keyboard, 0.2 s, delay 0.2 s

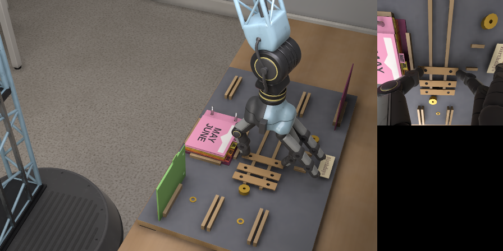R 178 950 943, 1 100 -1, 92 -1 -39, 78, tips 0 -52 176, 30 124 158, 0 49 178, -30 124 157. Camera 1002, -1 67 74, 100 1 0

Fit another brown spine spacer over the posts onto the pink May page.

> x17 thumb 0 -2 2 index 0 -2 1 middle 0 -2 2 ring 0 -1 1
